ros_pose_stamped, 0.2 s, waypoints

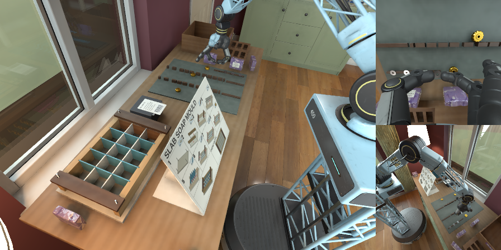R 484 -672 89, 1 -1 -100, 96 -27 1, 12, tips 0 -21 158, 30 108 170, 0 15 160, -30 103 173. Base. Camera 549 500 726, 4 -70 -72, -99 -12 6
pose: {position: {x: 0.4843, y: -0.6722, z: 0.0887}, orientation: {x: 0.796, y: 0.606, z: 0.001, w: 0.007}}
gripper: {position: 0.0122}
thumb: {thumb_x: 0.0000, thumb_y: -0.0206, thumb_z: 0.1583}
index: {index_x: 0.0303, index_y: 0.1078, index_z: 0.1699}
middle: {middle_x: 0.0000, middle_y: 0.0149, middle_z: 0.1600}
ring: {ring_x: -0.0303, ring_y: 0.1025, ring_z: 0.1725}
base: {forward: 0.0000, left: 0.0000, turn_left: 0.000}

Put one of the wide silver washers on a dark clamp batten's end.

pose: {position: {x: 0.5177, y: -0.6280, z: 0.0989}, orientation: {x: 0.813, y: 0.583, z: 0.000, w: 0.005}}
gripper: {position: 0.0000}
thumb: {thumb_x: 0.0000, thumb_y: -0.0169, thumb_z: 0.1567}
index: {index_x: 0.0303, index_y: 0.1045, index_z: 0.1717}
middle: {middle_x: 0.0000, middle_y: 0.0100, middle_z: 0.1577}
ring: {ring_x: -0.0303, ring_y: 0.1004, ring_z: 0.1737}
base: {forward: -0.0001, left: 0.0000, turn_left: -0.001}
